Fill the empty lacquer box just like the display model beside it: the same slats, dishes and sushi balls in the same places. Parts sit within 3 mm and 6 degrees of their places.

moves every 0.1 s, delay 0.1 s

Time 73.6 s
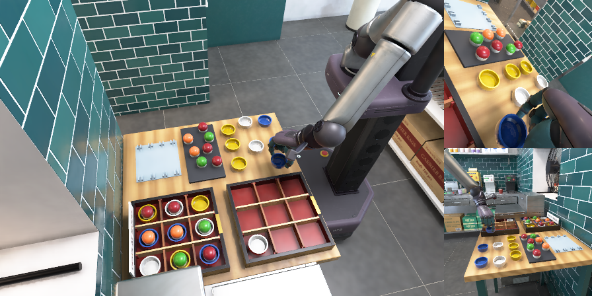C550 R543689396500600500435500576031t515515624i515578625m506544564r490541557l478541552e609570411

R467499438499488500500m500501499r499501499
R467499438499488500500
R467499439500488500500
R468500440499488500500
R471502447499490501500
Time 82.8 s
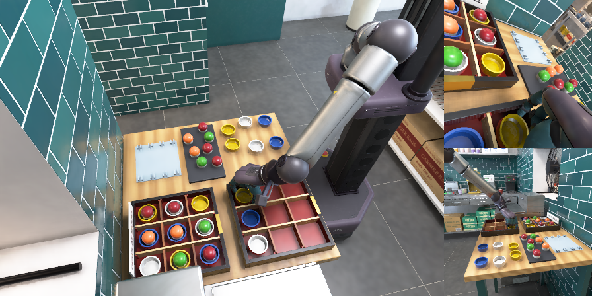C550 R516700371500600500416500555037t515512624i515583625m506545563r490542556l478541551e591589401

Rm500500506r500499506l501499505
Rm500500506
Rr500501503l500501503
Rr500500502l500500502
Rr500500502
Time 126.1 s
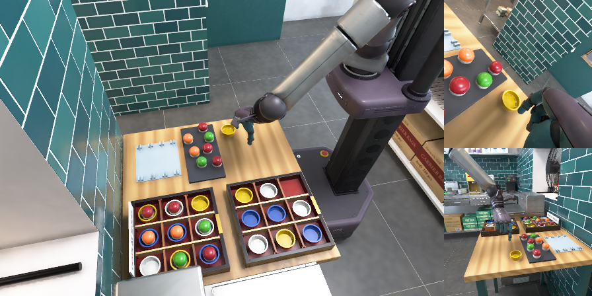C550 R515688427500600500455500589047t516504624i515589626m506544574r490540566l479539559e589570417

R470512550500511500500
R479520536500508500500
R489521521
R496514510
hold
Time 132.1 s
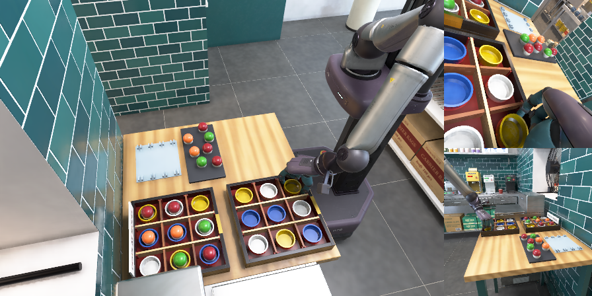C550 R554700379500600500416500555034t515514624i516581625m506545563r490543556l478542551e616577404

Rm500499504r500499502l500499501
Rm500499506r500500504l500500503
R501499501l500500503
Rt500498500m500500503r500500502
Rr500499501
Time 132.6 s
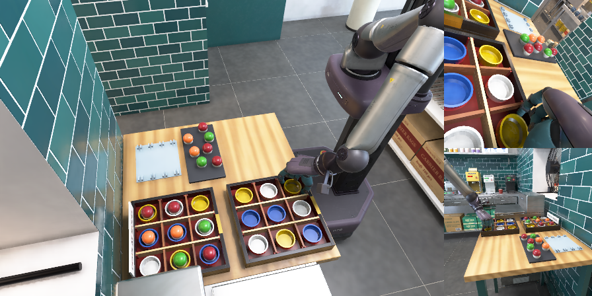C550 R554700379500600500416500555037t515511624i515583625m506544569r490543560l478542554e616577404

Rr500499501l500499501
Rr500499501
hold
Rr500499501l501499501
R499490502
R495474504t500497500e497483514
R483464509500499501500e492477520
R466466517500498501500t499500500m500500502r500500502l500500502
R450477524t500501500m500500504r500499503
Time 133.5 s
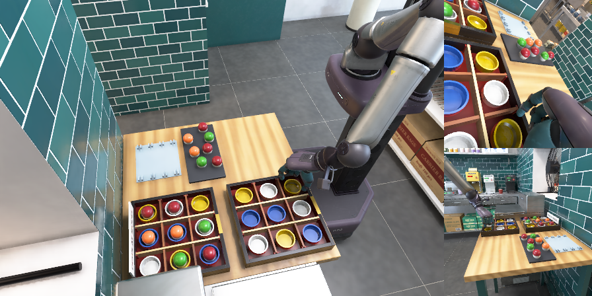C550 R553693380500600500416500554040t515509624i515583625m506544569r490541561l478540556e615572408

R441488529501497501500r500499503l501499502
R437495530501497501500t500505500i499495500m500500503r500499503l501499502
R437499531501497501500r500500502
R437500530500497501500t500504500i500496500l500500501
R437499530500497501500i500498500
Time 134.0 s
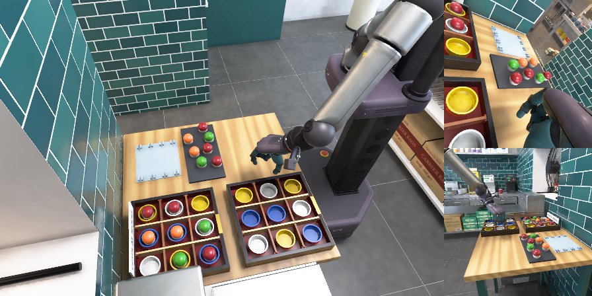C550 R529688390499600501414499551034t515513624i515580625m506544574r490540566l479539559e603570412

R437499530500497502500t501506499i501493499m500500498r500500498l500501499
R438499531500497502500t500501500i500498500m499500500r499500500l500501500
R438499531500497502500i500502500m500500501r500500501l500500501
R438499530500497501500r500500501
R438500530500497501500
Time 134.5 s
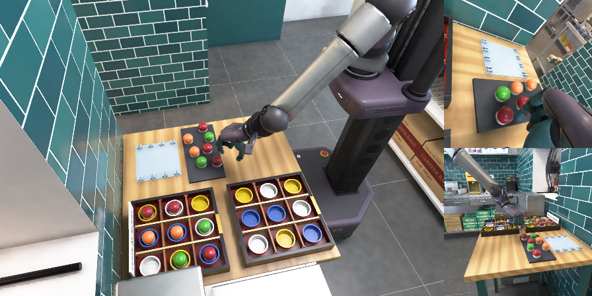C550 R502688403498600502412497547029t515516624i515576625m506544574r490540566l478539559e587574415

R440501529500497501500e457515520
R447504526500498502500e461517517
R459509521500498502500
R474511514
hold
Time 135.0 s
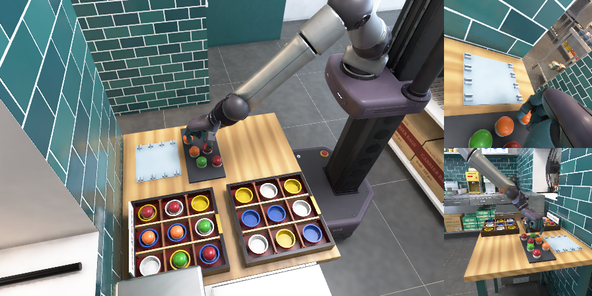C550 R478689414497600502410496544031t515515624i515578625m506544575r490540566l478539560e570580422

hold
hold
hold
R500507501
R500515501
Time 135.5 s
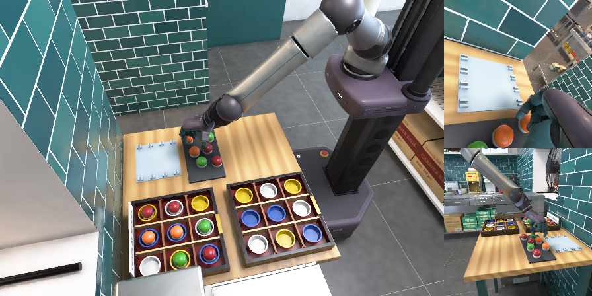C550 R475692415496600502410496543031t515515624i515578625m506544575r490540566l478539560e567582422

R500520501
R500517500t500507500i500494500
R501512500t500513500i500488500
R501506501i500489500
R501503501t500503500i500498500m500500499r500500499l501500499
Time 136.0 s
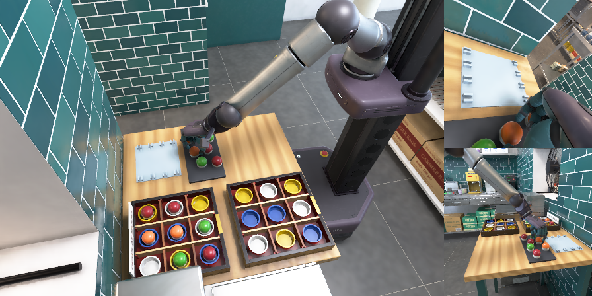C550 R474698415496600502410496543018t515524625i515570625m506544575r490540566l478539560e566587420

Rt500501499i500499499m500500497r500500498l501500498
Rt500503499i500497499r500500497
Rm500500497l500501498
Rr500501498
hold
R501498501l500500499
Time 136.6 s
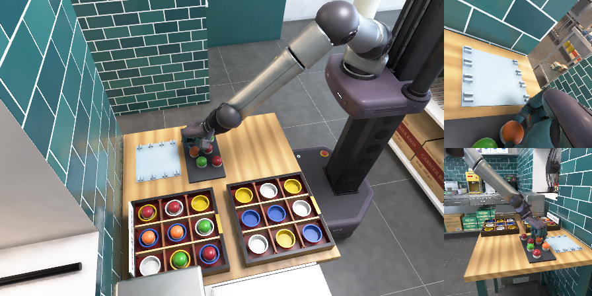C550 R474699415496600502410496543016t515525624i515569625m507544571r490541563l479540557e565588419

R501496501
R501492501
R501487501
R501487501
R501491501
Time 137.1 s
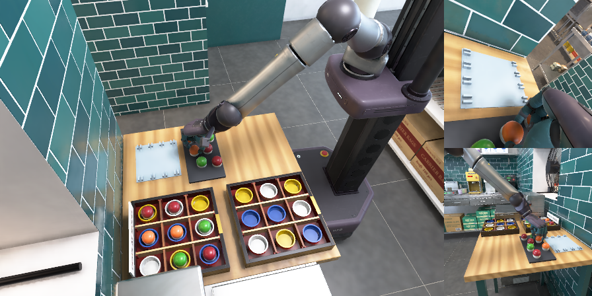C550 R474696415496600502410495543016t515525624i515569625m507544570r490541562l478540556e566586420

hold
hold
hold
R505484495500499500500
R510471488500497500500
R521468472500493500500
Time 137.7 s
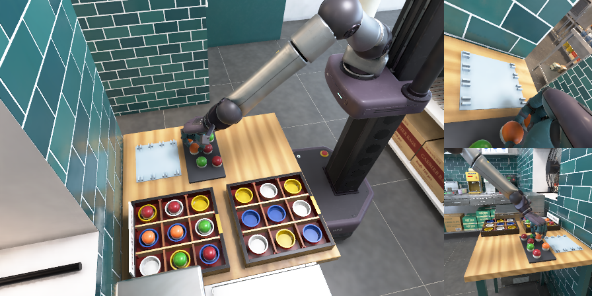C550 R475693414496600502410496543016t515525624i515569625m507544570r490541562l478540556e567584421

R531478458500489500500
R538489447500487500500
R541495444500486500500
R542498444500487500500
R542499444500486500500e523497487
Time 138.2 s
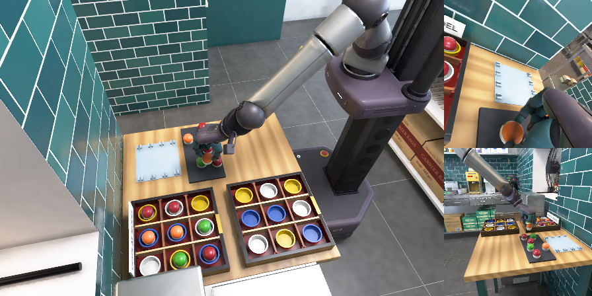C550 R488686395496600501404495528016t515525624i515568625m507544570r490541562l478540556e578577418

R541499443500486500500e521498488
R541499444499486499500e520499489
R542499443499486499500e521501487
R542499444499486500500e520503487
R541501444500487500500
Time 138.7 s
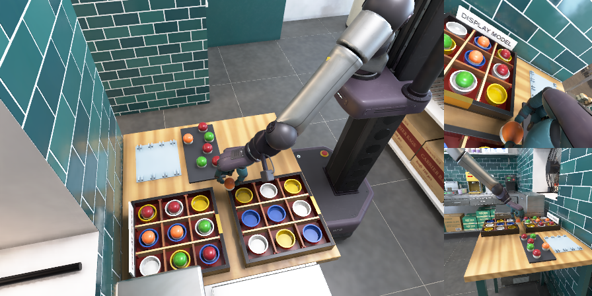C550 R506686371496600500400496508016t515525624i515568625m507544570r490541562l478540556e588576412

R538504448500488500500
R530510459500490500500
R522515472
R512513485499497500500
R506508494
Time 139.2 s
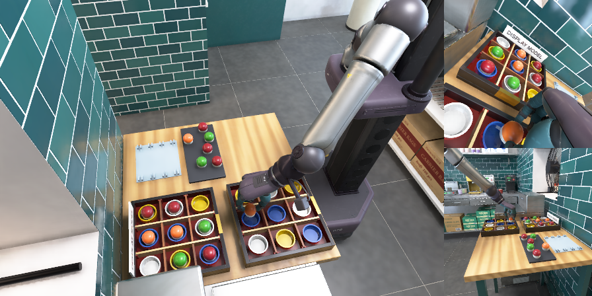C550 R519689353496600500400496493016t515525624i515568625m507544570r490541562l478540556e594580407

R502502499
hold
hold
R500507501
R500514500
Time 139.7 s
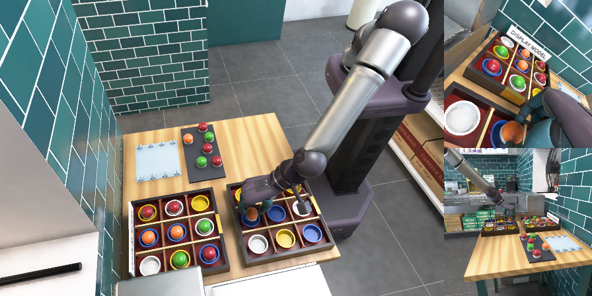C550 R520691352496600499400496493016t515525624i515568625m507544570r490541562l478540556e595581405

R500517500
R501512500
Rt500501500i500499500
Rt500499500i500501500
R501498501t500496500i500503500
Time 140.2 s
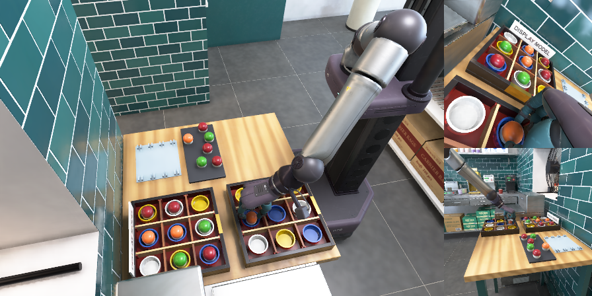C550 R520696351496600499400496493016t515525624i515569625m507544570r490541562l478540556e594585403

Ri500503500
Rt500497500m500500501r500500501l500500501
Rt500498500m500500502r500500502
Ri500501500l500500502
Rm500500502r500500502
R499492504i500501500m500500502
R497480509500502500500l501500501
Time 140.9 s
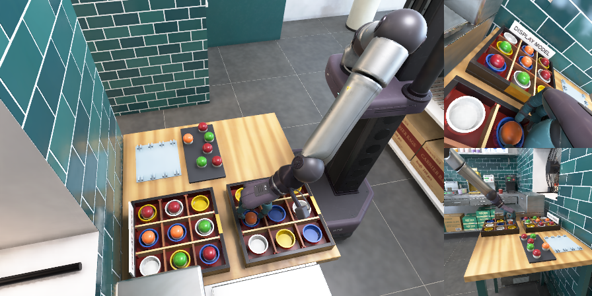C550 R520696351496600499400496493022t515521624i515573625m507544572r490541564l478540558e594585403

R491473521500506500500t500495500i500505500r500499501
R484476536500512500500i500505500
R478485550501518500500l500499501
R475493556500520500500
R475497558500521500500
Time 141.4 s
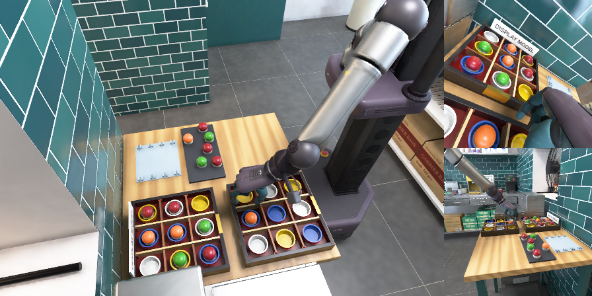C550 R515688361496600500400496504029t514516624i515578625m507544574r490540566l479539559e594579408

R474499559500521500500e486497509
R474499559501522500500e483498509
R474499560501522500500
R474500557500521500500
R475501555500520500500
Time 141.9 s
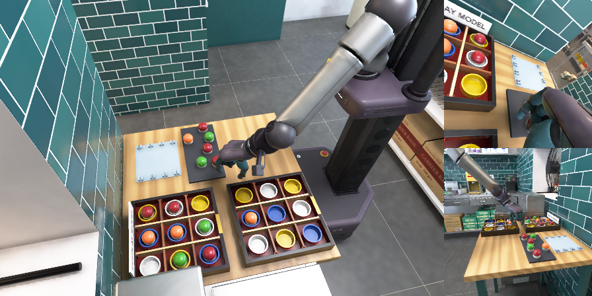C550 R503688385496600501406496534030t514516624i515578625m507544574r490540566l479539560e588577411

R479505548500516500500
R484510538500512500500
R491511525
R496508513
hold
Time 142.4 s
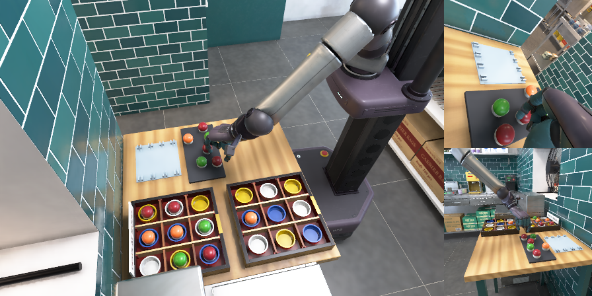C550 R495691404497600502416496554030t514516624i515578625m507544574r490540566l479539560e581579414

R500500502
hold
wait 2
R501507500
R501514500
R501519500
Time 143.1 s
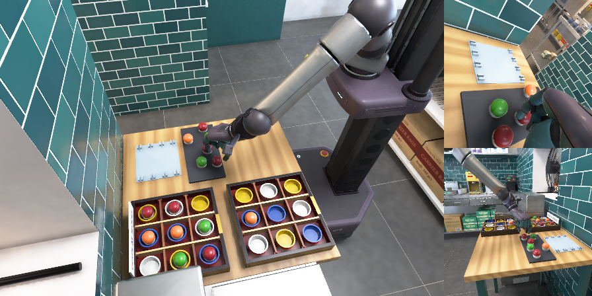C550 R494692405497600502416496554030t514516624i515578625m507544574r490540566l479539560e581580413

R500517500t500507500i500494500
R500512501t500512500i500488500
R500507501
Rt501502500i501498500m500500499r500500499l500500499
Rt501501500i501500500m500500498r500501498l500501498
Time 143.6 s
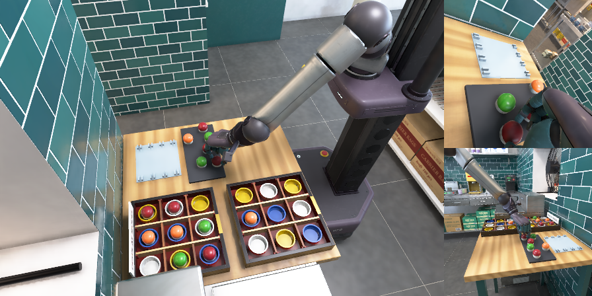C550 R494698405497600502416496554017t514525624i515569625m507544574r490540566l479539560e579584411

R501500501t501503499i501498499
Ri500497500m500500498r500501498l501501498
Rr500500498
hold
R502490499t500502500m500500499
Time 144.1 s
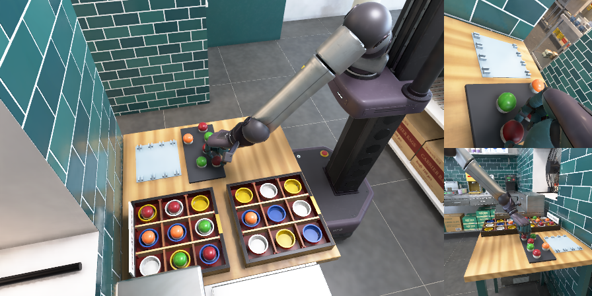C550 R494699405497600502416496554016t515525624i516570626m507544571r490541563l479540557e579585410

R504474496500498500500
R511462485500495500500i500497499
R521462470500492500500
R530473455500489500500
R536485446500488500500e525492494
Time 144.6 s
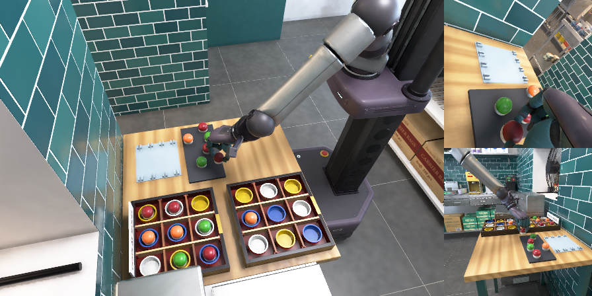C550 R497689400497600502414496551016t515525624i515569625m507544570r490541563l479540557e584578413

R537495443500488500500e523499490
R537500443500488500500t500504500e520503488
R533506451500490500500e517508486
R526513462500492500500e511513485
R517516478500495500500e506513488
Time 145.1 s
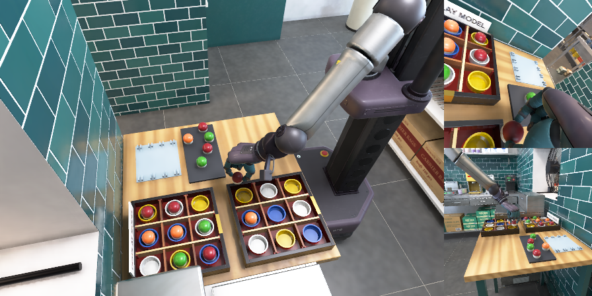C550 R512686377496600501407496535015t515526625i515569625m507544570r490541563l479540557e593577409

R508511490
R503504497
hold
hold
R501508500
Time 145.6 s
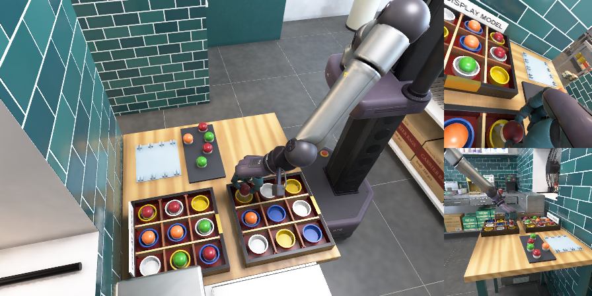C550 R516691371496600501405496531015t515526625i515569625m507544570r490541563l479540557e595580406

R501515500t499502499
R501518500
R501512500
Rt500501500i500499500
Rt501499500i500501500
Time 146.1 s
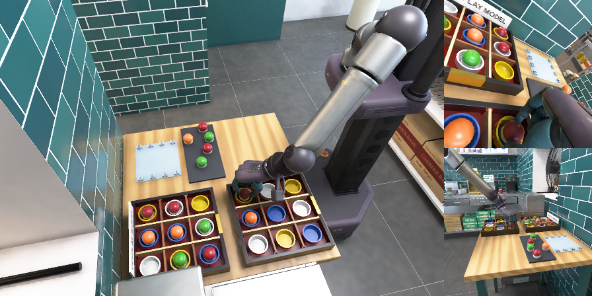C550 R516696371496600501405496531015t514526624i515569625m507544570r490541563l479540557e595583404

R501498501t501497500i500503500
Rt501496500i500505500
Ri500503500
Rt500496500i500501500m500500501r500500501l500500501
Rm500500502r500500502
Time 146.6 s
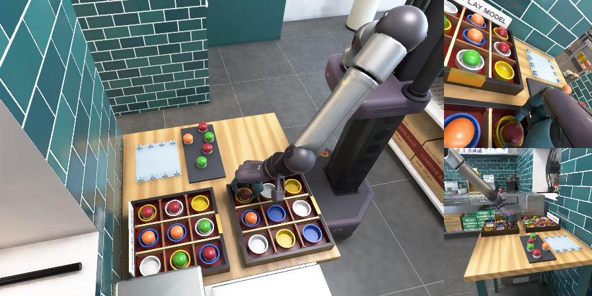C550 R516696371496600501405496531021t515522624i515573625m507544570r490541563l479540557e595583404

Rt500498500m500500503l500500502
R500496501500502500500r500500502
R500491501500505500500l500499501
R500488501499510499500t500489500i500511500m499500501l500499501
R500489501499514498500
R500496502498517497500m500500501
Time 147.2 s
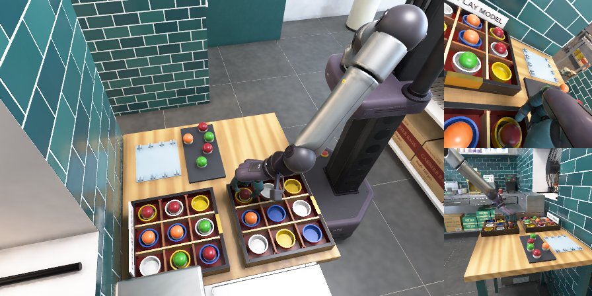C550 R516694371496600501407496536027t515518624i515575625m506544573r490540566l479539559e594583404

R499503502499516497500t500497500
R500506502499513498500
hold
hold
hold
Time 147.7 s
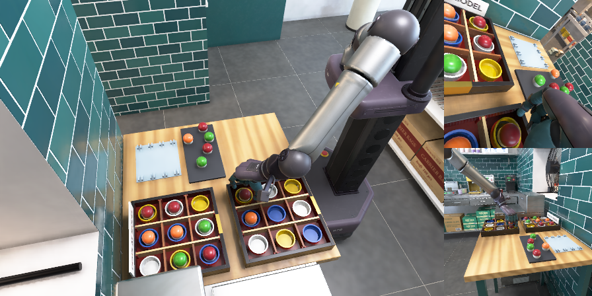C550 R516695371500600500416500554040t515509624i515584625m506544574r490540566l479539560e591586404

hold
R500499501
hold
R499499501
hold
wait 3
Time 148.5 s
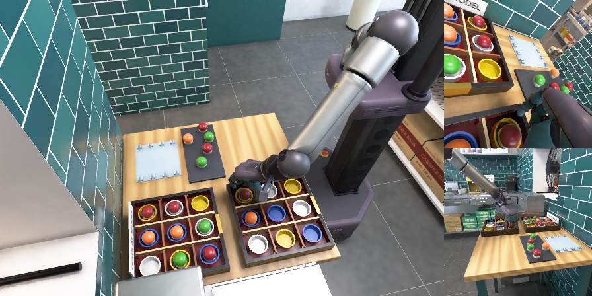C550 R515695371500600500416500554040t515509624i515584625m506544574r490540566l479539560e591586404

R501506501
R501513501
R501515501
R501511501
hold
hold
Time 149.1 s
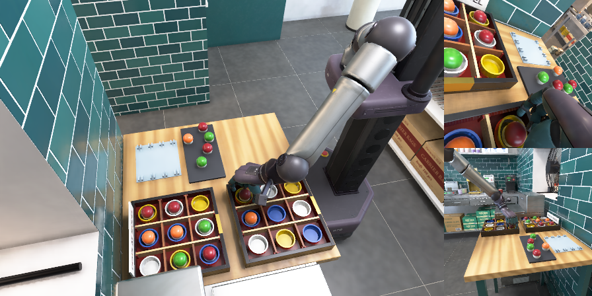C550 R515699371500600500416500554040t515509624i515584625m506544574r490540566l479539560e591589402

hold
Rt500506500i500495500
hold
Ri500495500
Rt500504500i500495500
Rt500501500i500498500
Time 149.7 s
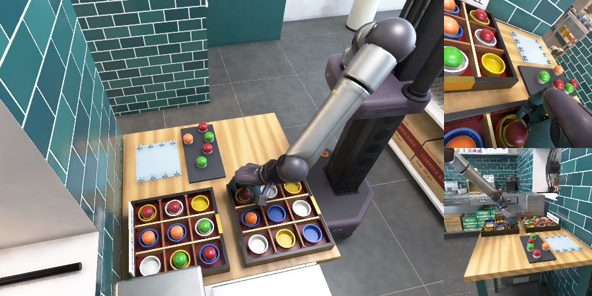C550 R515699371500600500416500554032t515514625i515578625m506544574r490540566l479539560e591589402

Rt500505500i500494500m500500498r500500498l500500498
Rt501508499i501492499m500500497r500500497l501500497
Rm500500497
Rt501510499i501491499m500500497r500500497l501501497
Rm500500497r500500497
R500499501m500500497l500500498
Rt500509499m500500497r500500497l500500498
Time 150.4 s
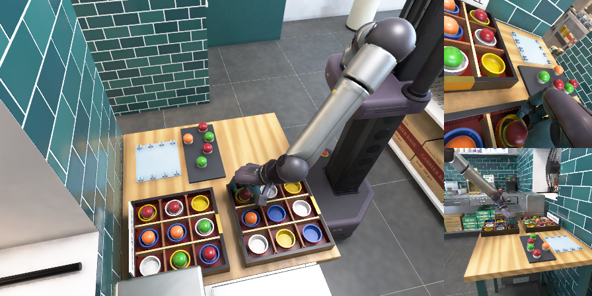C550 R515699371500600500416500554030t515515624i516577625m506544569r490540561l479540555e591589402

Rt500507499i500493499
R500498501t500502500i500498500m500500501r500501500l500501500
Rt500499500i500501500r500500502l500500501
Rt500497500i500503500
Rt500496500i500505500
hold
Rm500500502r500500502l500500502
